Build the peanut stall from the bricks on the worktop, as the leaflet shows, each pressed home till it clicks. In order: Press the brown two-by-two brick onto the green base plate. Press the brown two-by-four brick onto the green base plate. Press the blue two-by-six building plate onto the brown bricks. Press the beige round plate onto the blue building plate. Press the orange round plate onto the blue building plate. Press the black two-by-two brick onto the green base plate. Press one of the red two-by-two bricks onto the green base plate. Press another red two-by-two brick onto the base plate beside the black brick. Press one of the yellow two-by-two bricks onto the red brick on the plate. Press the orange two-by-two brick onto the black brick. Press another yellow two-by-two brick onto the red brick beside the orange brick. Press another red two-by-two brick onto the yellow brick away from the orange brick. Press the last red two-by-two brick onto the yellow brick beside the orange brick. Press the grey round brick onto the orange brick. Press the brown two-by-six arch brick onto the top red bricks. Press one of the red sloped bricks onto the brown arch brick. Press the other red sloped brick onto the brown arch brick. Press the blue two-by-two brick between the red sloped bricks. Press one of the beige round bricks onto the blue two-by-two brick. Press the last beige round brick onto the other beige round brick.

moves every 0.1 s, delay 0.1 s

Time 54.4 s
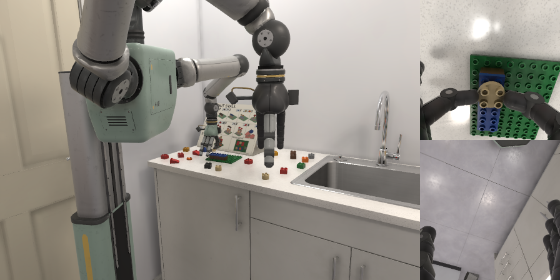C512 R533541417500600500521500598126t500425645i523574647m500574647r477574647e471441381 L499602657498600498552502585025t500523629i523419644m500481630r477412640e530492602

hold
L499503499
L499506499500499501500
L499505499
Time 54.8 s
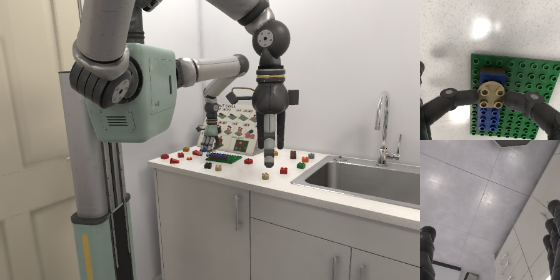C512 R533541417500600500521500598126t500425645i523574647m500574647r477574647e471441381 L499603656498600498552503586025t500523629i523419644m500481630r477412640e530492603

L499503499
L499503499
L499503499
hold
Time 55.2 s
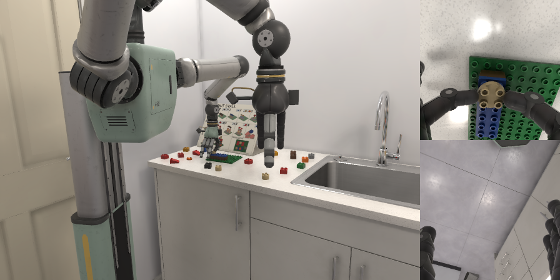C512 R533541417500600500521500598126t500425645i523574647m500574647r477574647e471441381 L499605656497600498551503586025t500523629i523419644m500481630r477412640e530493603

L499502499
hold
hold
L499505499
L499509499
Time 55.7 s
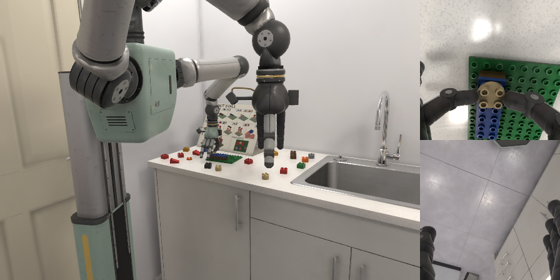C512 R533541417500600500521500598126t500425645i523574647m500574647r477574647e471441381 L499605656497600498551503586025t500523629i523419644m500481630r477412640e530494603

L499510499
L499510499
L499509499t500487496i500501500m500521490
hold
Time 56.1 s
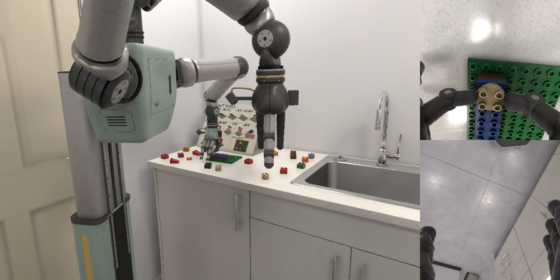C512 R533541416500600500521500598126t500425645i523574647m500574647r477574647e471441381 L499607657498600499551502586025t500523627i523419644m500480629r477412640e530495603

L499504499
L499501499t500488496i500502501m500520491
L499500499
hold
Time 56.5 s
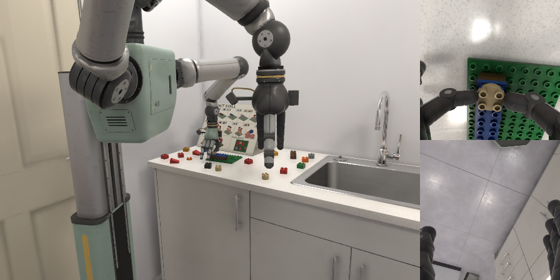C512 R533541417500600500521500598126t500425645i523574647m500574647r477574647e471441381 L499607657498600499551502586025t500523627i523421645m500480630r477412640e530494603

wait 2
Lt500494498m500511496
L499500499t500500499m500501500
L499499499t500501500m500500501
Lm500499500
Lt500501500
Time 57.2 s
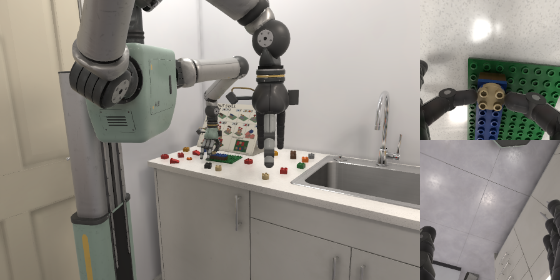C512 R533541417500600500521500598126t500425645i523574647m500574647r477574647e471441382 L499607656498600498551503586027t500524627i523422645m500479631r477412640e530494603

L499498499t500502500m500499499
L499493499t500506501i500498499m500495499r500499499
L497489499500499500500t500510502i500487493m500490500r500493495
L486490500500493499500t500506501i500483490m500492500r500489492
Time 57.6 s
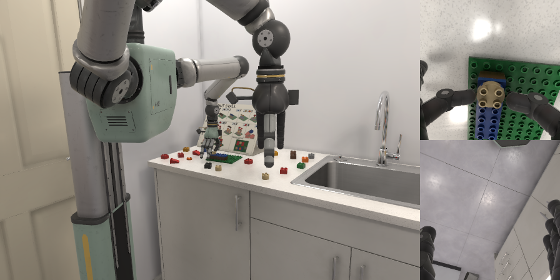C512 R533541417500600500521500598126t500425645i523574647m500574647r477574647e471441382 L499605656497600498551503586034t500527628i523421645m500476630r477411640e530494603

L473494501500485499500t500503501i500483489m500496501r500491493
L461498503501477499500i500488491r500494495
L454502503501473499500i500491493r500496497
L449504503501471500500
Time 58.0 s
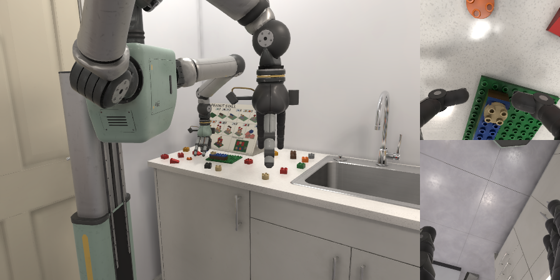C512 R533541417500600500521500598126t500425645i523574647m500574647r477574647e471441381 L487603657499600499527502596044t500532629i523402633m500470631r477403634e526492607

L452504502501472500500i500497497r500496496
L463503501501477499500i500499499r500497497
L474502501501484500500
L487501500500493500500
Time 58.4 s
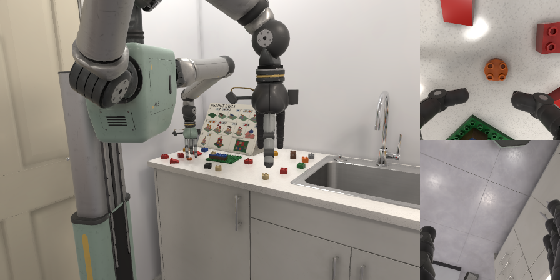C512 R533541417500600500521500598126t500425645i523574647m500574647r477574647e471441381 L469605659500600500490500599044t500532629i523398630m500470631r477398630e516492618

L495500499500498500500
hold
hold
L498511501t500497500m500502500
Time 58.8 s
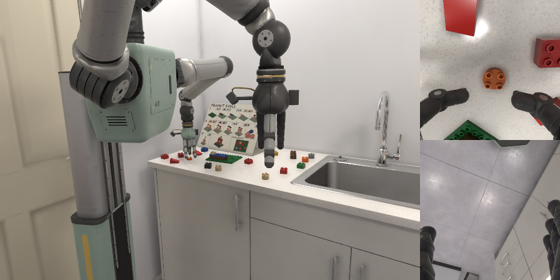C512 R533541417500600500521500598126t500425645i523574647m500574647r477574647e471441382 L467605659500600500486500599044t500532629i523398629m500470631r477398629e514493619

L497521502t500493500m500505500
L497521502m500505500
L498514500m500505500
L499507499t500497500m500505500
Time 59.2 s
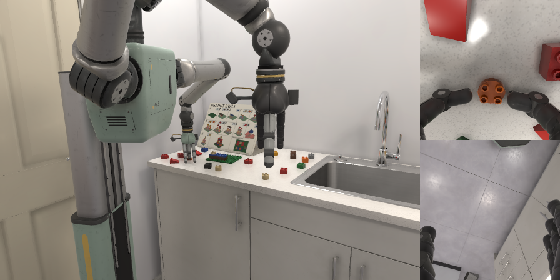C512 R533541417500600500521500598126t500425645i523574647m500574647r477574647e471441381 L466613660500600500486500599035t500527629i523398629m500474631r477398629e511495622

L500502498t500498500m500505500
Lt500498500m500505500
Lt500499500m500505500
Lt500498498i500502502m500506497r500502502
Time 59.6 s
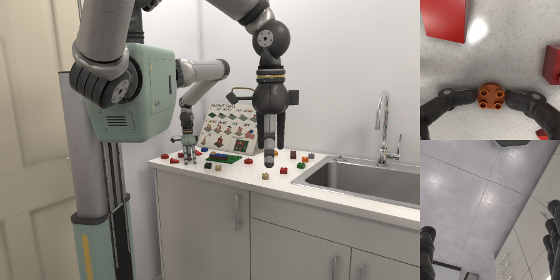C512 R533541416500600500521500598126t500425645i523574647m500574647r477574647e471441381 L466614659500600500486500599028t500525629i523398629m500479631r477398629e510496622

Lt500493496i500506505m500513493r500506505
Lt500489494m500518489
Li500506505m500516491r500506505
L499499500t500487495i500506505m500519491r500506505
L499496500i500506505r500506505
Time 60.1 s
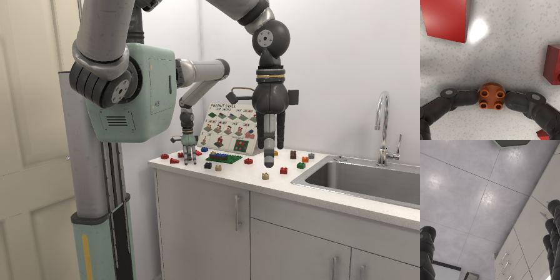C512 R533541417500600500521500598126t500425645i523574647m500574647r477574647e471441382 L466614659500600500486500599026t500524628i523401632m500481629r477401632e510496622

L499492500i500506505r500506505
L504484499501503500500t500487494i500506505m500519490r500507505
L510476497501506500500t500487493i500506504r500506504
L522475494500510500500
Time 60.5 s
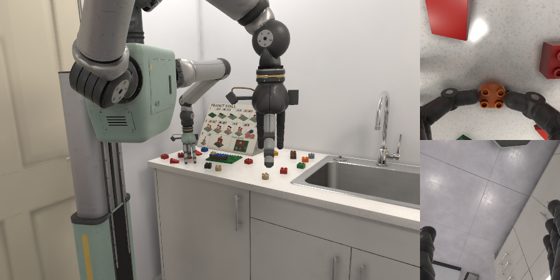C512 R533541417500600500521500598126t500425645i523574647m500574647r477574647e471441382 L467611660500600500488500599025t500524629i523407637m500481630r477408638e512494621

L533477491500515499500i500503502r500504502
L540482490500519499500i500504502r500504502
L541487490500520500500r500504502
L542491490499520500500r500505503
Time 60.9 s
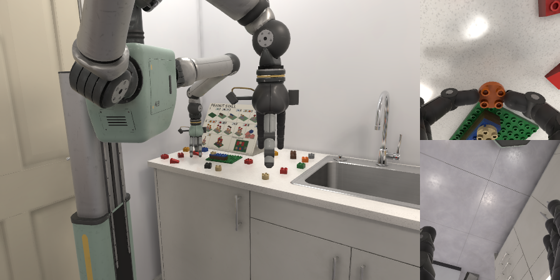C512 R533541417500600500521500598126t500425645i523574647m500574647r477574647e471441382 L480602656501600500509500600025t500524629i523412641m500481630r477414641e523490611

L542493490499519499500i500504502r500505502
L543496490500520499500
L540499490500519499500i500504502r500502501
L531504492500515499500i500503502r500503501
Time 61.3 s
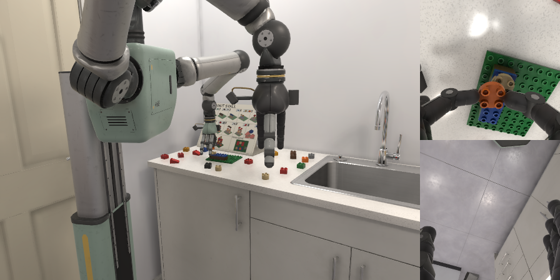C512 R533541417500600500521500598126t500425645i523574647m500574647r477574647e471441382 L499599652501600499538501593025t500524629i523417643m500481630r477420644e532488599

L518509495500509500500
L507508498
L501504499i500500499
hold
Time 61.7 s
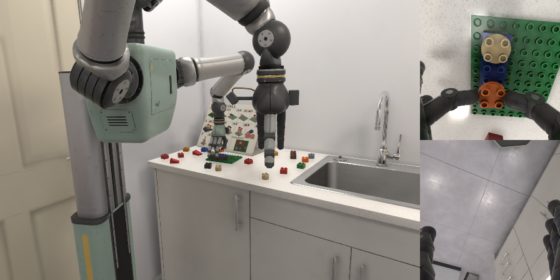C512 R533541417500600500521500598126t500425645i523574647m500574647r477574647e471441381 L509602650500600499552501586025t500524629i523420645m500481630r477423645e535489595

hold
Li500502501
hold
L499500499
